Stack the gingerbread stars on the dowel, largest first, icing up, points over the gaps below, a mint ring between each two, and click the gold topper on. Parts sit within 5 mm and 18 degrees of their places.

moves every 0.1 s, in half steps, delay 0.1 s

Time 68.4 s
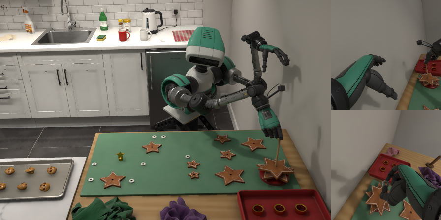C528 R614706578542591499498500400007t518531606i518563608m506544567r490541560l478541554e538703654 L628665673507577437436552556096t515512623i521394624m504394625r488393622l472396602e626722735

R498514500
R498514500
R500516500e489506493
R500514502e491506493
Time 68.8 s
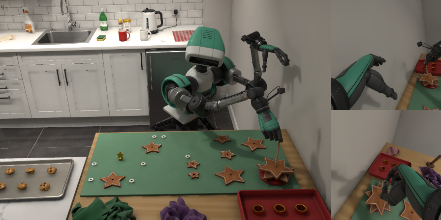C528 R614709578542591499498500400007t518531606i518563608m506544567r490541560l478541554e536706653 L628665673507577437436552556096t515512623i521394624m504394625r488393622l472396602e626722735

hold
hold
hold
hold
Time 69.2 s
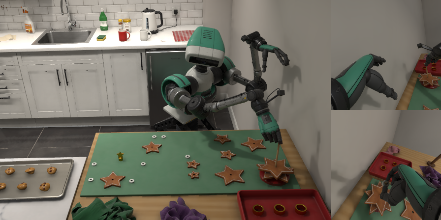C528 R614711578542591499498500400007t518531606i518563608m506544567r490541560l478541554e535707652 L628665673507577437436552556096t515512623i521394624m504394625r488393622l472396602e626722735

hold
R500512500
R500528500
R500550500
R500564500
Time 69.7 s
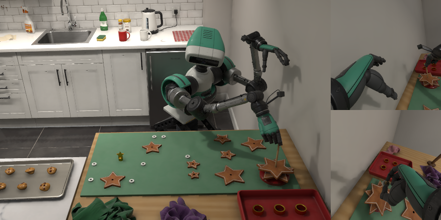C528 R614714578542591499498500400007t518531606i518563608m506544567r490541560l478541554e534709651 L628665673507577437436553556096t515512623i521394624m504394625r488393622l472396602e626722735

R498574500
R498576500
R500576500
R500574500
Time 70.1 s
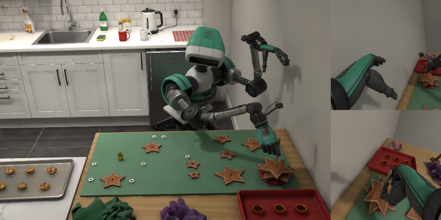C528 R614728578542591499498500400007t518531606i518563608m506544567r490541560l478541554e529720649 L628665673507577437436552556096t515512623i521394624m504394625r488393622l472396602e626722735

R500568502e481532496
R498560500
R498544500
R500526502
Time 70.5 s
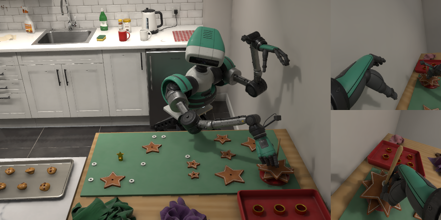C528 R614743578542591499498500400007t518531606i518563608m506544567r490541560l478541554e525727648 L628665673507577437436552556096t515512623i521394624m504394625r488393622l472396602e626722735

R500510500
hold
R500504500
hold
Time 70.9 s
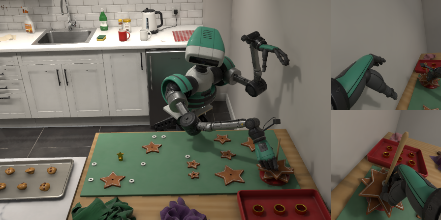C528 R614746578543590499498500400007t518532606i518563607m506544567r490541560l478541554e525729648 L628665673507577437436553556096t515512623i521394624m504394625r488393622l472396602e626722735

Rt499502500i501497499
Rr500501499
Rl501500499
R500502500t500501500i500499500r500500499l501500500
R500500500t500499500i499501500r500499501l500500501
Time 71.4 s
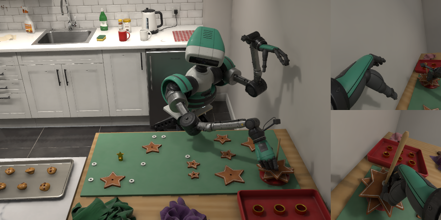C528 R614746578543590499498500400007t518532606i518563607m506544567r490542560l478541554e525729648 L628665673507577437436553556096t515512623i521394624m504394625r488393622l472396602e626722735

Rt500498500i499502500l500500501
Rt500497501i499502500
Rt500497500i500503500
R500498500t499493502i499506500m500500501
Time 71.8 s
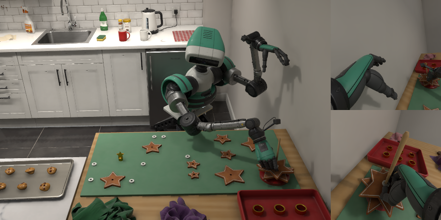C528 R614746578543590499498500400009t518530606i518565607m506544567r490541561l478541555e525729648 L628665673507577437436553556096t515512623i521394624m504394625r488393622l472396602e626722735

R498488500t499491501i499508500m500500504r500500502l500499502
R492474501500498500500t499491500i499507500m500500505r500499503l501498503
R470460501500492500500t500496499i500502500m500500505r500499503
R446454502500486500500t500497500i500502500r500500502l500500502
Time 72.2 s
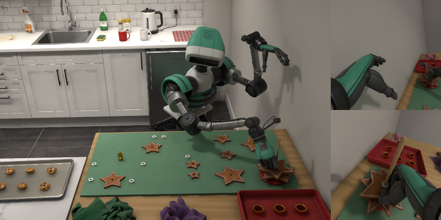C528 R613744578542591499498500400022t517521607i517573607m506544571r490540562l478539557e525728648 L628665673507577437436552556096t515512623i521394624m504394625r488393622l472396602e626722735

R416460502500480500500t499493503i499507503m500500502r500500502l500500502
R396474504502474500500t498489511i498512512r500500502
R384492505502472500500t499488515i499513517
R382508508500470500500t499483514i500515513e382508508
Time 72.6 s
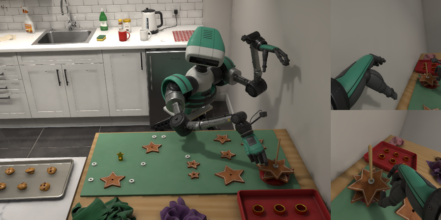C528 R597736579542591505512500401034t516513611i515581613m506544574r490540565l478539559e510728646 L628665673507577437436552556096t515512623i521394624m504394625r488393622l472396602e626722735

R382518510500470500500t501487507i500512505
R387524511502470500500t500491502
R398536510502472500500i500503500
R414546506500474500500t499498500
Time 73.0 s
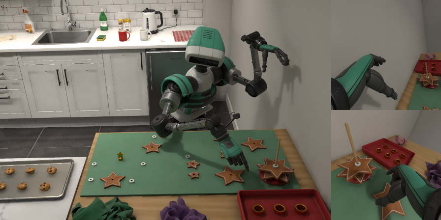C528 R573740581540591513532500405059t516496624i515598625m506544574r490540566l478539559e486730649 L628665673507577437436552556096t515512623i521394624m504394625r488393622l472396602e626722735

R442542503500482500500
R468530502502488500500
R488516501
hold
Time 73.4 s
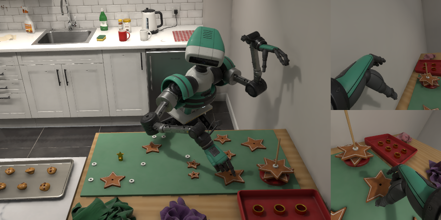C528 R560748582538591519546500411062t515494624i515599625m506544574r490540566l478539560e474730653 L628665673507577437436553556096t515512623i521394624m504394625r488393622l472396602e626722735

hold
hold
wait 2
Rt500498500i500502500
Rt500496499i500504499
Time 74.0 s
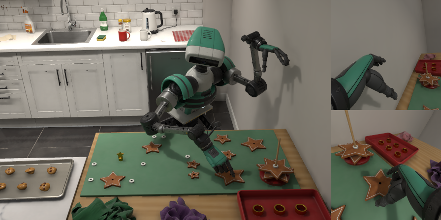C528 R559748582538590520546500411062t515494624i515599625m506544574r490540566l478539560e474730653 L628665673507577437436553556096t515512623i521394624m504394625r488393622l472396602e626722735

Rt500495499i500505499
Rt500495499i500504499
hold
hold
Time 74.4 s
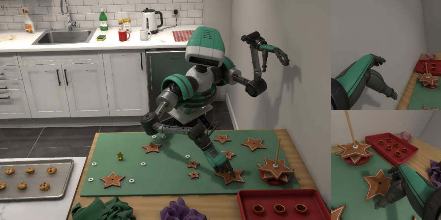C528 R559748582538590520546500411071t515488623i515604624m506544574r490540566l478539560e474730653 L628665673507577437436553556096t515512623i521394624m504394625r488393622l472396602e626722735

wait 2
R504508496
R507518489
R508528485
R506532485
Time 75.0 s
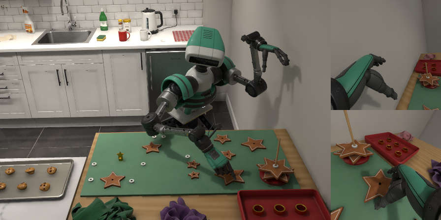C528 R560751580538590520546500411071t515488623i515604624m506544574r490540566l478539560e475731653 L628665673507577437436553556096t515512623i521394624m504394625r488393622l472396602e626722735

R505530491
R502520498
hold
R498500502
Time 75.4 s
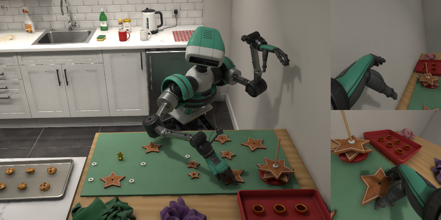C528 R561756579538590520546500411071t515488623i515604624m506544574r490540566l478539560e477733652 L628665673507577437436552556096t515512623i521394624m504394625r488393622l472396602e626722735

hold
R500500500
hold
Ri500502499
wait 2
R500502500t500505502i500495501
Rt500511502i500490501
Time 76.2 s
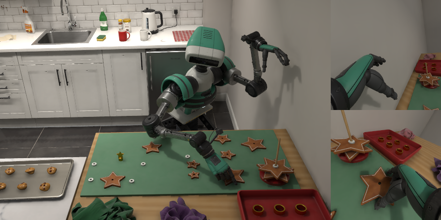C528 R561756579538590520546500411071t515487623i515603624m506544574r490540566l478539560e476733653 L628665673507577437436553556096t515512623i521394624m504394625r488393622l472396602e626722735

Rt500512501i500489500
R500502502t500513501i500490500
R500504502500500502500i500488500
Rt500511500i500487500
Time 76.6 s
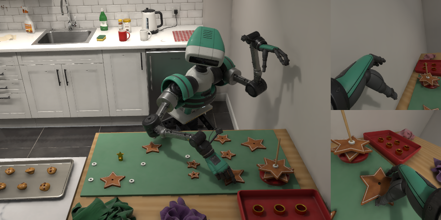C528 R561756579538590520546500411057t516496625i515593625m506544574r490540566l478539560e476732653 L628665673507577437436553556096t515512623i521394624m504394625r488393622l472396602e626722735

Rt499512500i500487500
Rt499503500i500497500
Rt499510501i500490500m500500498r500500498l501501498
Rt500517501i501484500m500500497r500500497
Rt499519501i501481500m500500497r500500497l501500497
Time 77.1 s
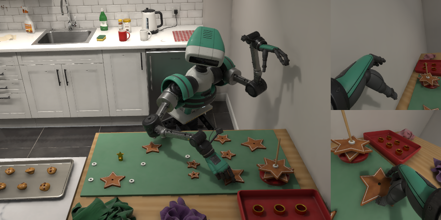C528 R561756579538591519546500411051t516500624i515588625m506544573r490540565l479539558e476732653 L628665673507577437436553556096t515512623i521394624m504394625r488393622l472396602e626722735

Rt499520500i501480499m500500497r500500497l500500498
Rm500500497r500500497l500500498
Rm500500497r500500497l500500498
Ri501481499m500500497r500500497l501501498
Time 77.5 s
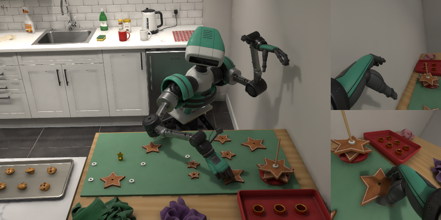C528 R561756579538591519546500411050t516501624i515587625m506544568r490540561l479540555e476732653 L628665673507577437436553556096t515512623i521394624m504394625r488393622l472396602e626722735

hold
Rm500500497r500501498l500501498
R500504500
R500492500m500500497r500501498l500500498
R502474500
R504440500500504498500
